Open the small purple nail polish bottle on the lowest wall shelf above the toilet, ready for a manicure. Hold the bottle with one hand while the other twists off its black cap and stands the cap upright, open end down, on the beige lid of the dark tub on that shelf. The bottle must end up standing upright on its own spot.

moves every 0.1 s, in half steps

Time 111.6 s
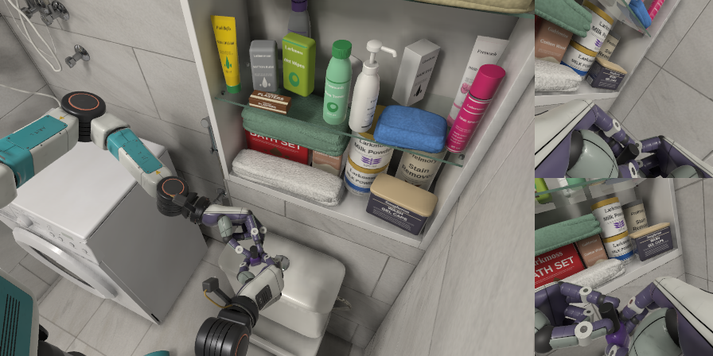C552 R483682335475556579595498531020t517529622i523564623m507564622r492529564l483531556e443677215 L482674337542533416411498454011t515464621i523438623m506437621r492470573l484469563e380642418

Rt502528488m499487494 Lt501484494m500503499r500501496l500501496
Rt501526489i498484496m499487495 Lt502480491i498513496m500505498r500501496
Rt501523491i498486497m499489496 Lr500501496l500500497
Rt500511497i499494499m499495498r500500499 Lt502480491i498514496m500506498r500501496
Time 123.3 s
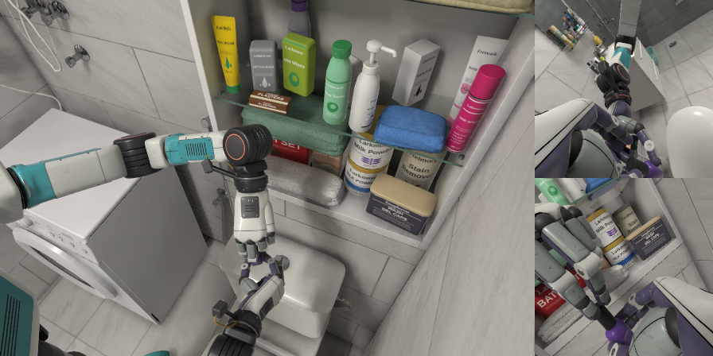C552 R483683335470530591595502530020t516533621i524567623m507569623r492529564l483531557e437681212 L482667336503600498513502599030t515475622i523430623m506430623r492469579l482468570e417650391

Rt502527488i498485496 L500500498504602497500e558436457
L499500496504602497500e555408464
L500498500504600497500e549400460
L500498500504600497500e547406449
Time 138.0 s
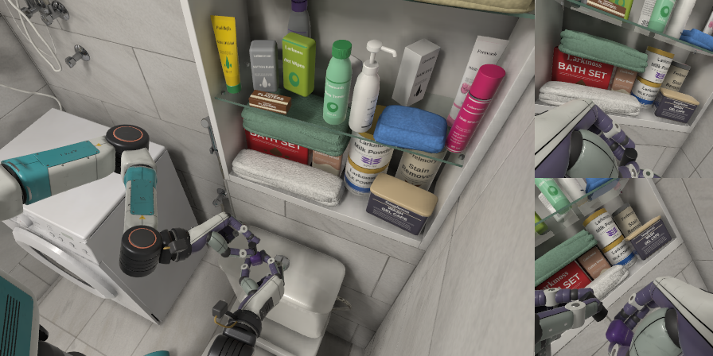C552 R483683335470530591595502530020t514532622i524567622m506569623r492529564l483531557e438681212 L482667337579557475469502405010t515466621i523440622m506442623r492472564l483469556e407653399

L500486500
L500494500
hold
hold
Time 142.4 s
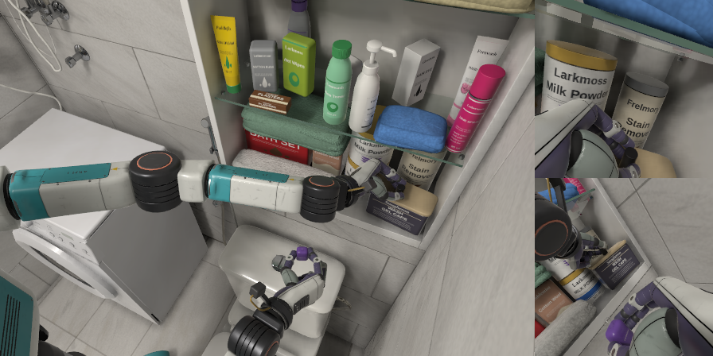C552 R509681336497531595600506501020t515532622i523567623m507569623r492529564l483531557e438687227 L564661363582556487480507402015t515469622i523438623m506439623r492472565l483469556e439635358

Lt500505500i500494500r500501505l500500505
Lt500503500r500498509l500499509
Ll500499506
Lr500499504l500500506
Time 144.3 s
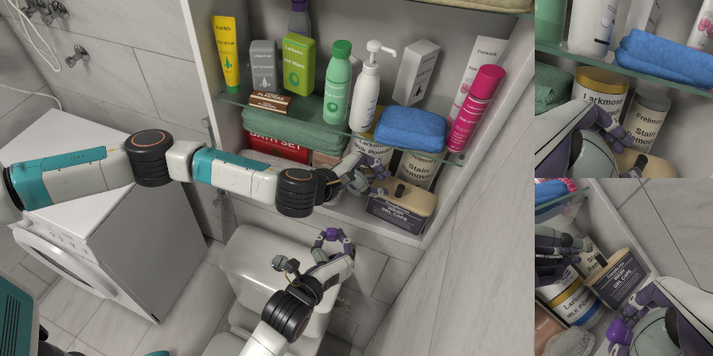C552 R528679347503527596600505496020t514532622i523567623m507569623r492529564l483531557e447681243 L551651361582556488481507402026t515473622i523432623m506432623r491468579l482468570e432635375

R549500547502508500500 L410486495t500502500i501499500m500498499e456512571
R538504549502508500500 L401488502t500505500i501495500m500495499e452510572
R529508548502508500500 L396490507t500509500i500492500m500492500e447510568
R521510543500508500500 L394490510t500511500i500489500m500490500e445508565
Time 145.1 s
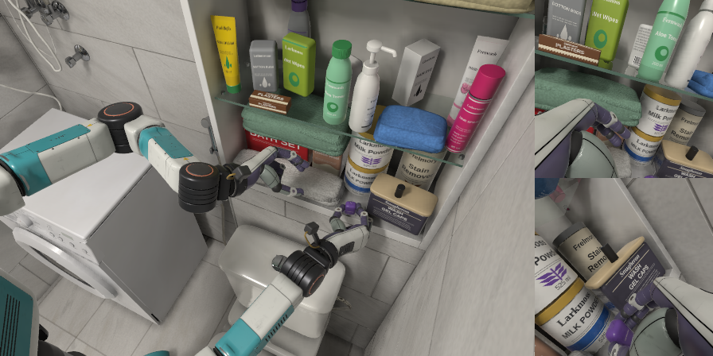C552 R540683366513526596599505486020t514532622i523567623m507569623r492529564l483531557e449673269 L507646363582555488480507402049t515485622i524420623m506420623r491468579l482468570e409639403

R505510519500504500500 L395490512e440498543
R504508514500504500500 L394492510e437494542
R502508512t505528487e500490514 L396492509e439492537
R501508506500502500500e505490505 L410492509e446492530
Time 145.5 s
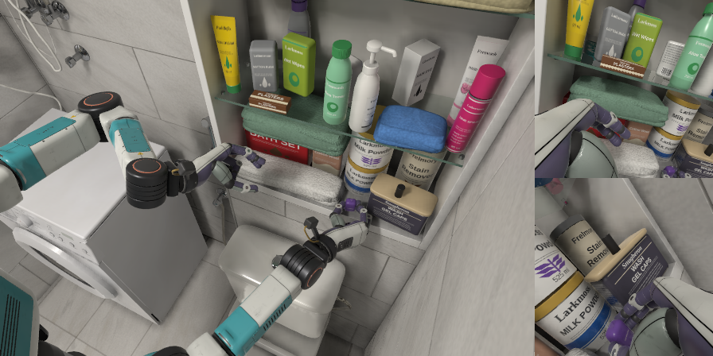C552 R541685370515525596599505484020t514532622i523567623m507569623r492529564l483531557e449671274 L483644366582555488480507402050t515485622i524420623m506420623r491468579l482468570e395638413

R502506502 L432494506
L464498503
hold
L500500500
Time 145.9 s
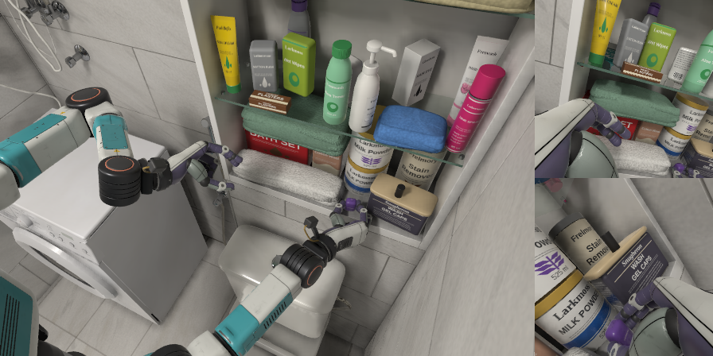C552 R541686370515525595598505483020t515532622i523567623m507569623r492529564l483531557e449670274 L474644367582556487480507402050t515485622i524420623m506420623r491468579l482468570e389637416

hold
hold
hold
R500502500t502522491i499488497m499489496
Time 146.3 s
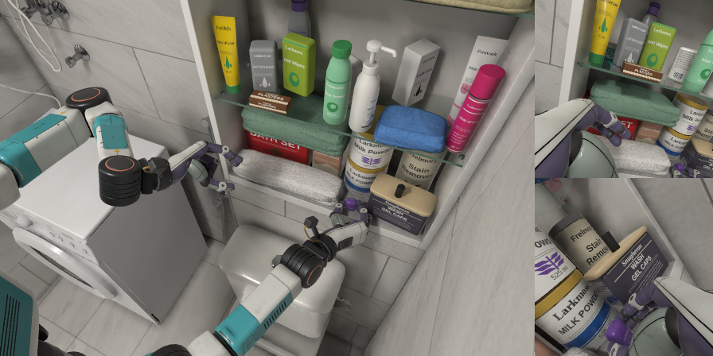C552 R542686370515526595598505483020t516532622i523567623m507568623r492529564l483531557e449670274 L474644367582556487480507402050t515485622i524420623m506420623r491468579l482468570e389637416

Rt501508498i500496499m500496499r500500499
Rt500499500i500501500m500501500r500500499
Rr499500500
Ri499501500m500501500r499500500
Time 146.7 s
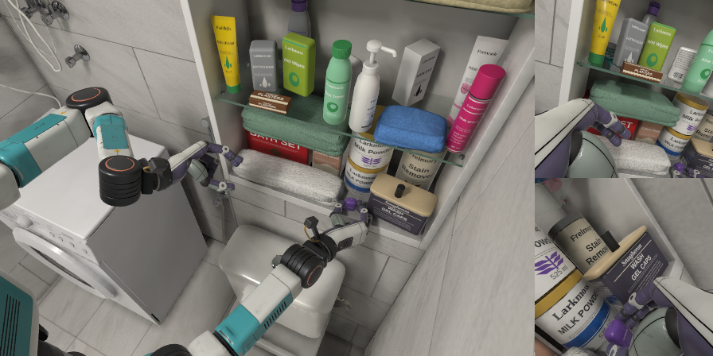C552 R542686370515526595598505483024t516530622i524568623m507570623r492529564l483531557e449670274 L474644367582556487480507402050t515485622i524420623m506420623r491468579l482468570e389637416

Rt500500499i500501500m500501500r500500499
Rt500498500i500503500m500503500r500500499
Rt500496500i500504500m500504500
Ri500503500m500503500
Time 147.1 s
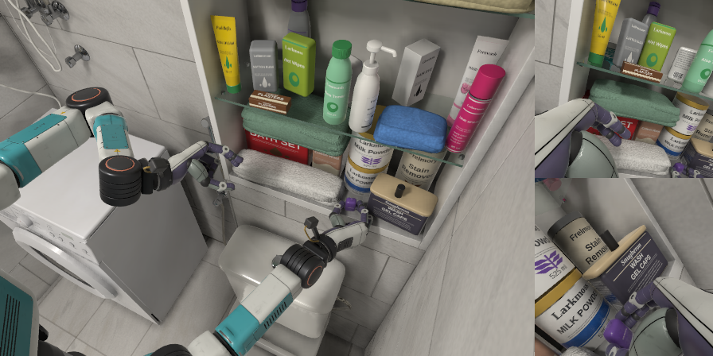C552 R542686370515526595598505483029t516528622i524571623m507573623r492529564l483531557e449670274 L474644367582556487480507402050t515485622i524420623m506420623r491468579l482468570e389637416

Rt500496500m500501500r500500503l500500503
R498498498t499497500m500499500r499501505l500500506
R499496492i500499500
R500494484i500498500m500498500r499501505l500501505
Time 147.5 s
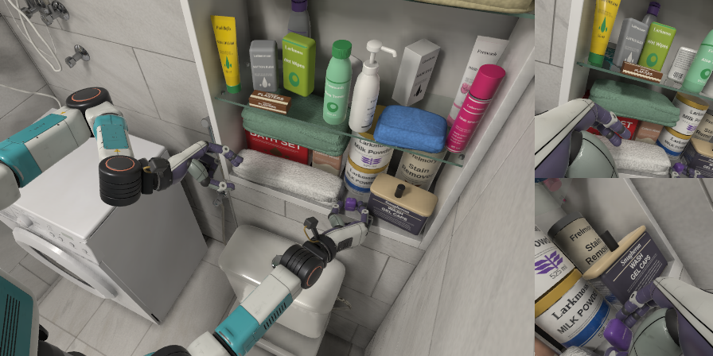C552 R541686370515526595598505483033t515524622i524573623m507573623r492530569l482531561e449671273 L474644367582556487480507402050t515485622i524420623m506420623r491468579l482468570e389637416

R496492474r500502504l500501505
R492492463i500499500r500501503l500501505
R488490449500496500500r500501503l500501504
R484486436500494500500i500501500r500500502
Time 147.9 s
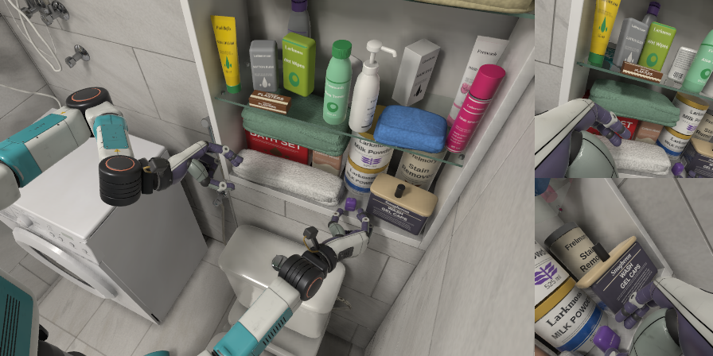C552 R540684362515526596599505484032t515524622i524571623m507572623r492531574l482532566e449675264 L474644367582556487480507402050t515485622i524420623m506420623r491468579l482468570e389637416

R477486425500492500500r500500502l500501502
R472488417500490500500t500498500i500502500m500502500r500500502l500501502
R469486412500488500500t500494500i500505500m500505500r500500502
R468486410500486500500t500492500i500507500m500507500r500500502
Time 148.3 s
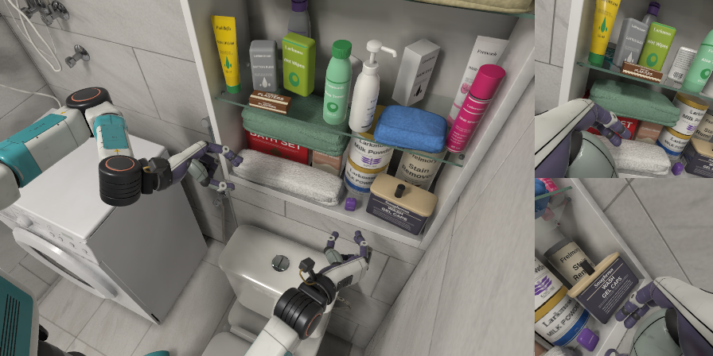C552 R534681344509526596599505490036t515522622i524573623m507574623r492531577l482533568e449679242 L474644367582556487480507402050t515485622i524420623m506420623r491468579l482468570e389637416

R472490421502488500500t500494500l500500501
R479490440502490500500l501500502
R489494469e507478452
R497496490
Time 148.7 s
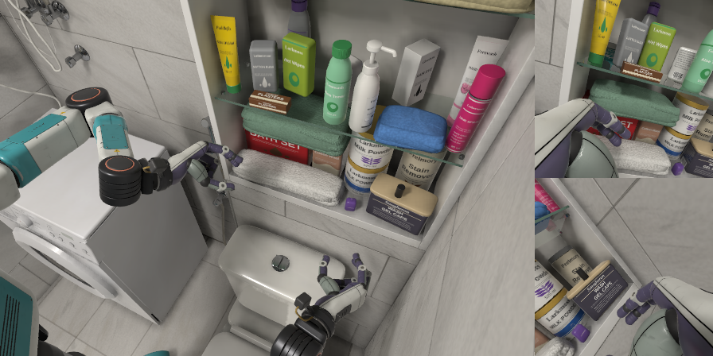C552 R530680331502526597600505496047t515516622i524579623m507579623r492531578l482533570e449675225 L474644367582556487480507402050t515485622i524420623m506420623r491468579l482468570e389637416

Rl500500501
hold
hold
hold
R502500500
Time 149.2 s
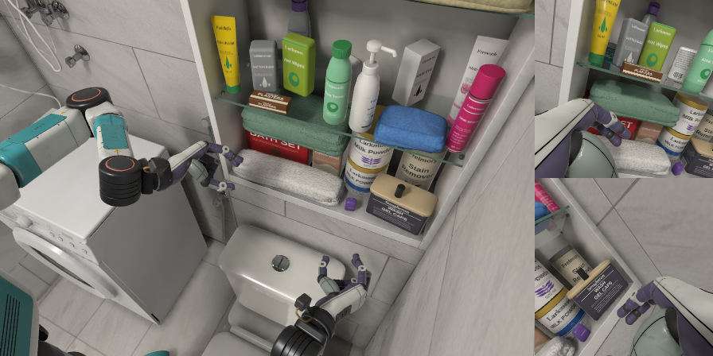C552 R530680331502526597600505497048t515516622i524579623m507579623r492531578l482532570e450675224 L474644367582556487480507402050t515485622i524420623m506420623r491468579l482468570e389637416

hold
hold
R500500498
hold
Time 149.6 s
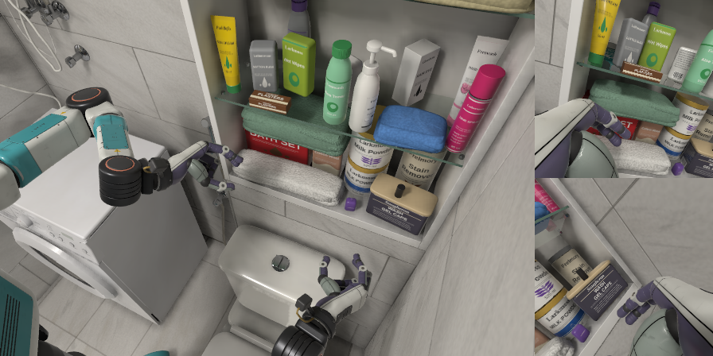C552 R530680331502526597600505497048t515516622i524579623m507579623r492531578l482532570e450675224 L474644367582556487480507402050t515485622i524420623m506420623r491468579l482468570e389637416

hold
hold
hold
hold
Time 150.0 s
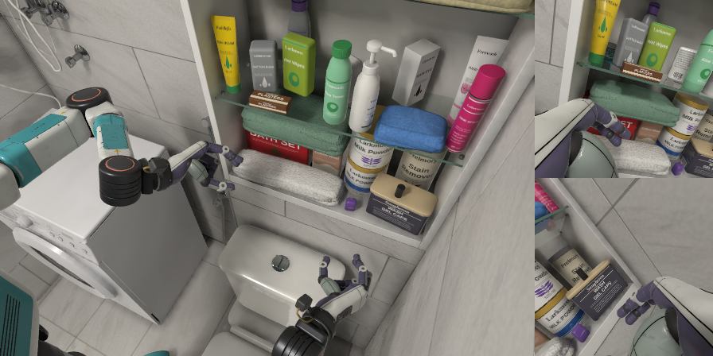C552 R530680331502526597600505497048t515516622i524579623m507579623r492531578l482532570e450675224 L474644367582556487480507402050t515485622i524420623m506420623r491468579l482468570e389637416

done
